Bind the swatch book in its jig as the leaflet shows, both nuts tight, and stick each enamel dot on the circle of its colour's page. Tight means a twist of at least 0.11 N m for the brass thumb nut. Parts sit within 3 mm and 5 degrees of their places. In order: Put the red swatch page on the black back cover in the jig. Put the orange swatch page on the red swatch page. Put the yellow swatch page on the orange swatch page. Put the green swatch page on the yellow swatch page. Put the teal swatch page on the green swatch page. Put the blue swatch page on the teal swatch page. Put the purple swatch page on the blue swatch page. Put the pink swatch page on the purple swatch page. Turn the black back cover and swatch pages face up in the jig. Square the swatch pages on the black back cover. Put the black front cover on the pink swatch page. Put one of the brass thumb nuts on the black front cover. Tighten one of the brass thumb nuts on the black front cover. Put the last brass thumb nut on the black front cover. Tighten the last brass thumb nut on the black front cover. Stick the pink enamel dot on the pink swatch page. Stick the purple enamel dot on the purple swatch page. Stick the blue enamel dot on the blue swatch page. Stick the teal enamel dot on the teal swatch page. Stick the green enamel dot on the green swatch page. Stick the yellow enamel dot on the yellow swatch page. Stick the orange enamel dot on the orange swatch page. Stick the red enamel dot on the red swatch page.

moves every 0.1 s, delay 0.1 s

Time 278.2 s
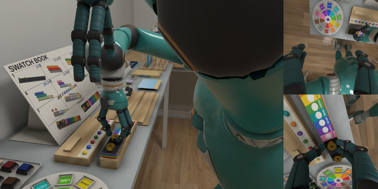C521 R480591401501600500591499459026t500478645i512521646m488521646e486527475 L483523349500600500509500600126t500575645i512426647m488426647e515500292

R500500499500442500500e498508499
R500500499500442500500
R500500499500441500500e498508500
R500501499500442500500
R501502500500446500500t500503500i500497500m500497500e498505500
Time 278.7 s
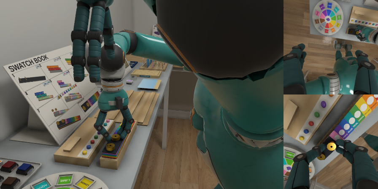C521 R480591401501600500577500564026t500478645i512521646m488521646e485532475 L483523349500600500509500600126t500575645i512426647m488426647e516500292

R501502500500466500500t500504500i500496500m500496500
R500500500500488500500i500496500
Rt500501500i500499500m500499500
Rt500506498i500496499m500496499
Rt500514495i500490497m500490497
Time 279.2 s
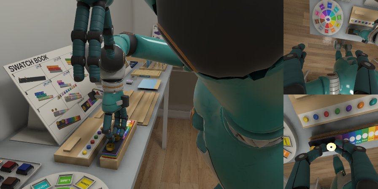C521 R481592401501600500534500594020t500481645i512518646m488518646e484534475 L483523349500600500509500600126t500575645i512426647m488426647e515500292

R500500500500505500500t500515494i500489496m500489496
R500500501500525500500t500513495i500492497
R500500501500546500500m500490497
R499500501500556500500t500511496i500493498m500491498e502492502
R500500501500558500500t500512495m500491497
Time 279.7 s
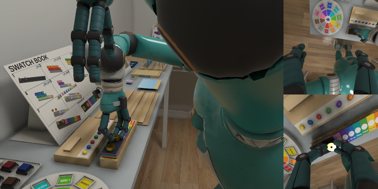C521 R481592401501600500566500575014t500484644i512514645m488516646e485533475 L483523349500600500509500600126t500575645i512426647m488426647e515500292

R500500501500558501500t500513495i500492497m500489496
R500500501500559500500i500491497e502491499
R500500501500558500500i500492497m500490496
R501500501500558500500t500512496m500491497e503489501
R501500501500558500500t500511496i500493498
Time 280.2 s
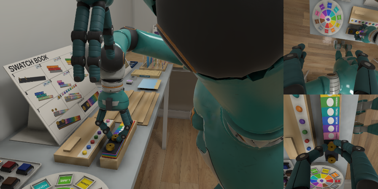C521 R480592401501600500597499474014t500484644i512515645m488516646e486529476 L483523349500600500509500600126t500575645i512426647m488426647e515500292

R501500500500559500500i500494498m500492497
R501500500500559500500t500510496e503489500
R501500500500558500500t500509496i500495498m500493497
R500500500500559500500m500493498
R501500499500558500500t500508497e503490498
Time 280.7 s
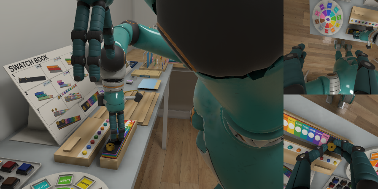C521 R481592402501600500519500402014t500484645i512515646m488516646e487523475 L483523349500600500509500600126t500575645i512426647m488426647e515500292

R501500499500559501500t500509497
R500500499500558501500t500510496i500494498m500492497e504487497
R500500499499558500500
R500500499499558500500e504489497
R500500499500558500500
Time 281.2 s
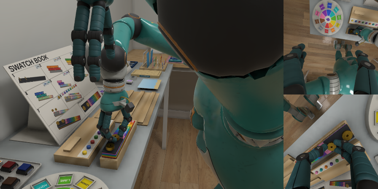C521 R481592401500600500420500439014t500484645i512515646m488516646e489517474 L483523349500600500509500600126t500575645i512426647m488426647e516500292

R500500499500559500500e505487494
R500500499500558500500
R499500500499558500500e507484494
R499500500499558500500
R500500499500558500500
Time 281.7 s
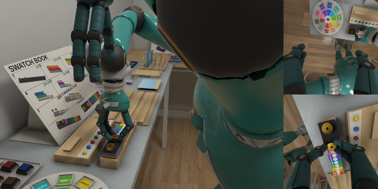C521 R481592401501600500410501544014t500484645i512515646m488516646e492510471 L483523349500600500509500600126t500575645i512426647m488426647e515500292

R500500500500559500500e507486491
R499500500500555500500
R500500500500534500500
R500500500
R500500500500501500500t500508497i500495499m500493498
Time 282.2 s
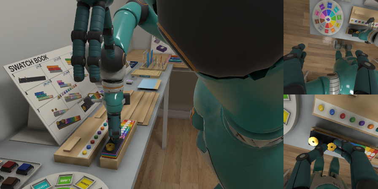C521 R481592401501600500485500599014t500484645i512515646m488516646e495503468 L483523349500600500509500600126t500575645i512426647m488426647e515500292

Rt500506498i500497499m500494498
Rt500505498m500496498
Rt500502499i500499499m500498499
Rt500499500i500501500m500501500
Rt500498500i500502500m500502500
Rt500497500i500503500m500503500
hold
Ri500502500
Rt500498500i500502500
R500500500500496500500m500501500
R500499500500476500500i500502501m500501501e498504503
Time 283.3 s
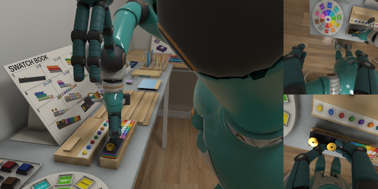C521 R481592401501600500486500599023t500480645i512519646m488520646e495503467 L483523349500600500509500600126t500575645i512426647m488426647e515500292

R501498500500453500500t500499501m500501501
R501499501500443500500
R501500501500442500500e493514507
R501500501500442500500t500499500
R500500501500442500500e494514505
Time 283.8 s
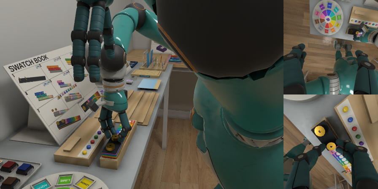C521 R481592401501600500419501558026t500478646i512521647m488521647e492509471 L483523349500600500509500600126t500575645i512426647m488426647e515500292

R500500501500441500500
R500500501500442500500e495513504
R500500501501441500500
R500500501501441500500e496511503
R499500501500442500500
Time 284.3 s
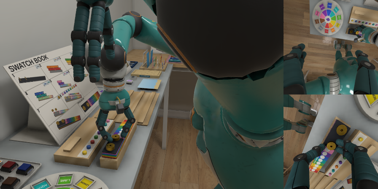C521 R481591401501600500412501452027t500477646i512521647m488521647e489516474 L483523349500600500509500600126t500575645i512426647m488426647e515500292

R499500501500442500500e497510505
R499501500500442500500
R499500500500442500500
R499500500500441500500e497510501
R499500500501442500500
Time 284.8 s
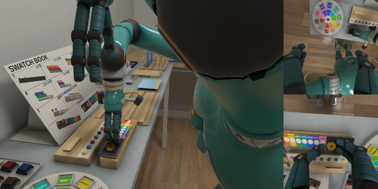C521 R481592401500600500504500400027t500477646i512521647m488521647e487523475 L483523349500600500509500600126t500575645i512426647m488426647e515500292

R500500500501442500500e497509499
R499501499500441500500
R499500499500441500500e498508500
R500500500500442500500
R500500500500442500500e498508499
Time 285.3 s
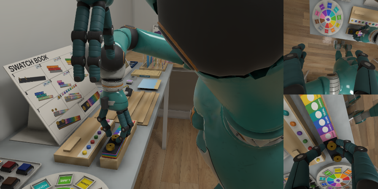C521 R480592401501600500591499459027t500477646i512521647m488521647e486528476 L483523349501600500509500600126t500575645i512426647m488426647e515500292

R500500499500441500500
R500500499500442500500e498507497
R500501499500442500500
R501501499500442500500e498507499
R501501499500446500500t500505500i500496500m500495500
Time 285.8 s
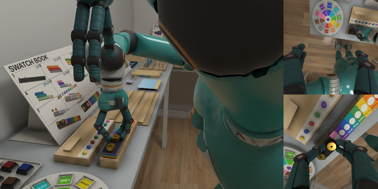C521 R480591401501600500584500555027t500477646i512521647m488521647e485533475 L483523349500600500509500600126t500575645i512426647m488426647e516500292

R500500499500466500500i500495500
R500501500500489500500t500505500i500495500m500495500
Rt500505498i500496498m500495498
R500500500500504501500t500508496i500494497m500493497
R499500501500525501500t500504498i500498499m500497498e500494500
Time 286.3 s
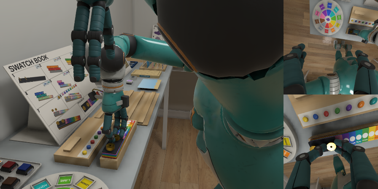C521 R481592401501600500535500594018t500482646i512517647m488517647e484535475 L483523349500600500509500600126t500575645i512426647m488426647e515500292

R499500501500547500500t500505498i500498499m500496498
R499500501500557500500t500508497i500496499m500494498e502492500
R499500501500558500500t500511496i500493498m500491497
R500500501500558500500t500513495i500491497m500489496e502491500
R500500501500558500500t500514494i500491497m500488496
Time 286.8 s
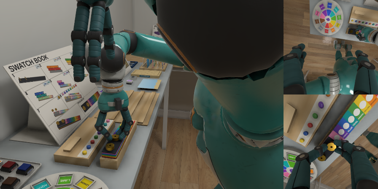C521 R480592401500600500592500539015t500484644i512515645m488516646e485532475 L483523349500600500509500600126t500575645i512426647m488426647e515500292

R500500501500558500500t500513495
R501500501499559500500i500491497e502492500
R501500501499558500500t500512495
R501500501500558500500e503489500
R501500500500558500500t500511496i500492498m500490497
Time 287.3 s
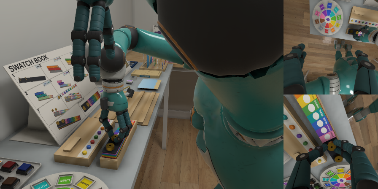C521 R481592401500600500576499434014t500484644i512514645m488516646e486528476 L483523349500600500509500600126t500575645i512426647m488426647e516500292

R501499500500559500500
R501500500500558500500i500493498e503489498
R501500500500558500500t500510496m500491497
R501500500500559500500t500509497i500494498m500492498e504487498
R500500499500558500500t500508497i500495498m500493498
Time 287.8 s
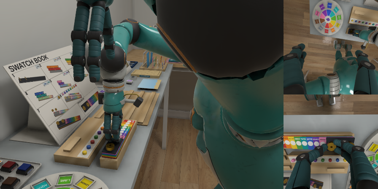C521 R481592401500600500475500403014t500484645i512514646m488516646e488522475 L483523349500600500509500600126t500575645i512426647m488426647e515500292

R500500499500557500500t500507497
R500500499499558500500i500496499m500494498e504489498
R500500499499559500500t500506498
R500500499500558500500i500497499e505486495
R500500499500558500500
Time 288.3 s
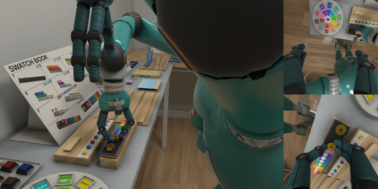C521 R481592401501600499402501480015t500483645i512515646m488516646e490516473 L483523349500600500509500600126t500575645i512426647m488426647e515500292

R500500499500558500500
R500500499500559500500e506486493
R499500499500558500500
R499500499500558500500e508484493
R499500500500554500500
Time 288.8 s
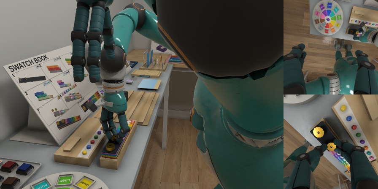C521 R481592401501600500439500579015t500483645i512515646m488516646e493508470 L483523349501600500509500600126t500575645i512426647m488426647e515500292

R500500500500533500500
hold
R500500500t500504498i500498499m500496499
R500500500500500500500t500503499m500497499
hold
Rt500503499i500499499m500497499
Rt500501500i500499500m500499500
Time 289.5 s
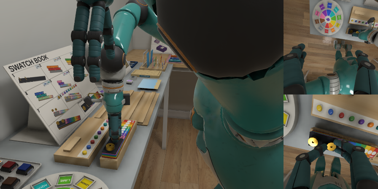C521 R481592401501600500486500599016t500483645i512515646m488516647e495504468 L483523349500600500509500600126t500575645i512426647m488426647e515500292

Rt500499500i500501500m500501500
Rt500498500i500502500m500502500
Rt500497500i500504500m500503500
Rt500497500m500503500
hold
Ri500502500m500502500
R500500500500496500500t500499500
R500499500500476500500t500499500i500502501
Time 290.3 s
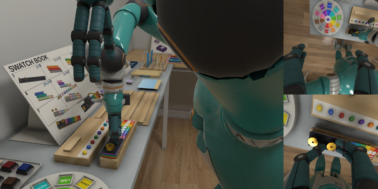C521 R481592401501600500485500599024t500479645i512520646m488521647e495504468 L483523349500600500509500600126t500575645i512426647m488426647e515500292

R501498500500454500500e495510506
R501499501500444500500
R501500501500442500500
R500500500500443500500e495511506
R500500500500442500500
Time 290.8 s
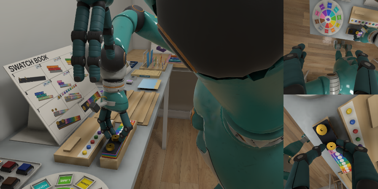C521 R481592401501600500413501549026t500478645i512522647m488521647e492510471 L483523349500600500509500600126t500575645i512426647m488426647e515500292

R501500501500442500500
R500500502500443500500e495513505
R499500501500442500500
R500500500500442500500e496512504
R500501501500441500500
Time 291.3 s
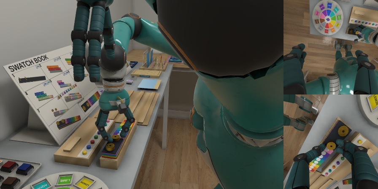C521 R481592401500600500411500454026t500478645i512522647m488521647e489517474 L483523349500600500509500600126t500575645i512426647m488426647e516500292

R499500501500441500500e497510502
R499500501501442500500
R499500500501442500500
R499500500500442500500e497510501
R499500500500443500500
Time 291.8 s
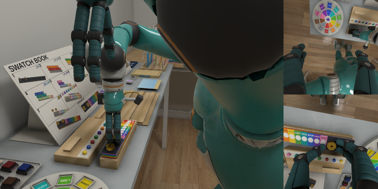C521 R481592401501600500513500401026t500478645i512522647m488521647e487524475 L483523349500600500509500600126t500575645i512426647m488426647e515500292

R499500500500442500500e498508502
R500501500500442500500
R500500499500441500500e498508500
R500500499500441500500
R499500499501442500500e498507499
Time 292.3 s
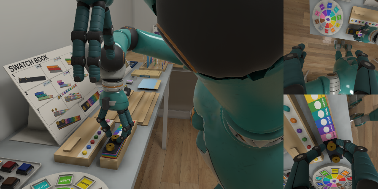C521 R480592401501600500595499467026t500478645i512522647m488521647e486529476 L483523349500600500509500600126t500575645i512426647m488426647e515500292

R500500499500442500500
R500500499500442500500
R500500499500442500500e499506499
R501501499500442500500
R501501499500445500500t500504500i500495500m500495500
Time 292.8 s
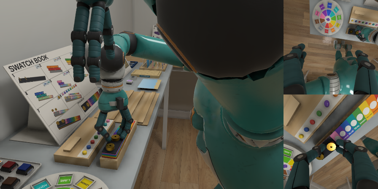C521 R480592401501600500571500570026t500478645i512522647m488521647e485533475 L483523349501600500509500600126t500575645i512426647m488426647e515500292

R500501500500467500500i500494500
R499501500500488500500t500505500i500494500m500494500
R500500500t500499500i500494500m500494500e501495501
Rt500499500i500494500m500499500e501494501
Rt500506498i500496498m500495498
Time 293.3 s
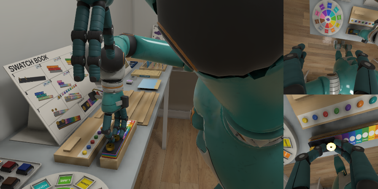C521 R481592401501600500537500593019t500480646i512515647m488516648e484535475 L483522349500600500509500600126t500575645i512426647m488426647e515500292

Rt500517493i500490495m500489495
Rt500526488i500484492m500482492
R500500500500504500500t500521491i500486494m500485494
R500500500500522501500t500518492i500488495
R499500501500540501500t500517493
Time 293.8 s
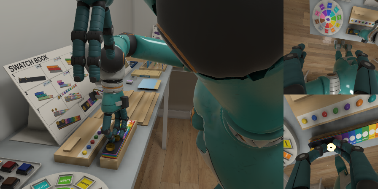C521 R481592401501600500544500590014t500483645i512513646m488516647e484534475 L483523349500600500509500600126t500575645i512426647m488426647e515500292

R499501501500548500500
R500501500500550500500t500519492e501495500
R500501500500551500500t500521490i500486494m500482492
R500501501500551500500t500523489i500484493m500480491e502492502
R500501501500550500500t500524488i500483493m500479491
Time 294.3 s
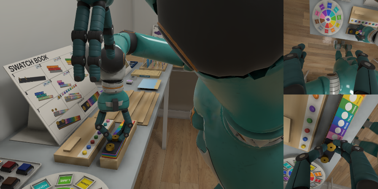C521 R480592401501600500598499519014t500483645i512513646m488515646e485532475 L483523349500600500509500600126t500575645i512426647m488426647e515500292

R500501501500550500500
R500500501500551500500e502492501
R500500501500551500500
R500501501500551501500
R500501501500548501500e502492499
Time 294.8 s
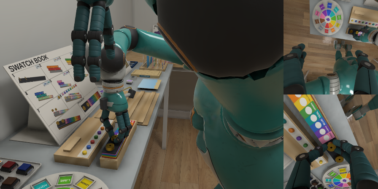C521 R481592401501600500572499430013t500484644i512513646m488516647e486528476 L483523349500600500509500600126t500575645i512426647m488426647e515500292

R499500501500529500500
R499500501500510500500
hold
hold
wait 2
R499501501500524500500
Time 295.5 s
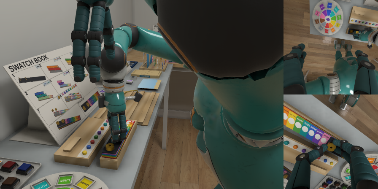C521 R481592401500600500542499409013t500484644i512513646m488516647e486526476 L483523349500600500509500600126t500575645i512426647m488426647e515500292

R500501501500549500500e502493500
R500500501500558500500
R500500501500554500500e503489497
R499501500500533500500
R499501501500512500500
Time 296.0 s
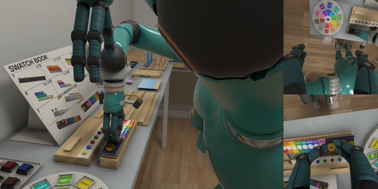C521 R481592401500600499466499406013t500484644i512513646m488516647e487522475 L483523349500600500509500600126t500575645i512426647m488426647e515500292

hold
hold
R500500500501524499500
R500500500500549499500e503490496
R500501500500558500500
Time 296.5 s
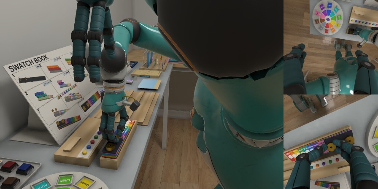C521 R481592401500600500443500418013t500484644i512513646m488516647e488521475 L483523349500600500509500600126t500575645i512426647m488426647e515500292

R500500500500553500500
R500500500500534500500
hold
R501500501500502500500
Rm500478490
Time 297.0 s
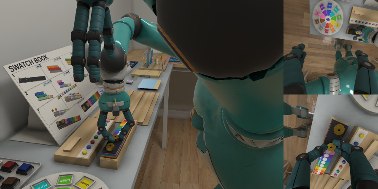C521 R481593401500600500403500477013t500484644i512512646m488516647e489517473 L483523349500600500509500600126t500575645i512426647m488426647e515500292

hold
R500500501500504500500
R500500500500524500500e503492497
R500500500500542499500
R500500500500531499500
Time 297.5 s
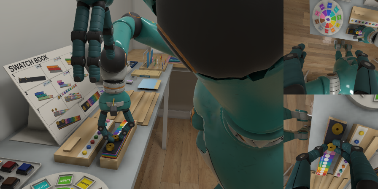C521 R481593401500600499400500494012t500484644i512512646m488515646e490516473 L483523349501600500509500600126t500575645i512426647m488426647e515500292

R500500501500512500500
R501500501
hold
R501500501500504500500
R500500500500525500500
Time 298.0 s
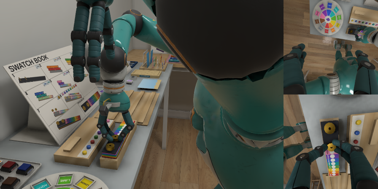C521 R481593401500600500402500521012t500484644i512512646m488515646e490514472 L483523348500600500509500600126t500575645i512426647m488426647e515500292

R500500500500543499500e504489495
R500500500500531499500
R501500501500512500500
R501500501500503500500
hold
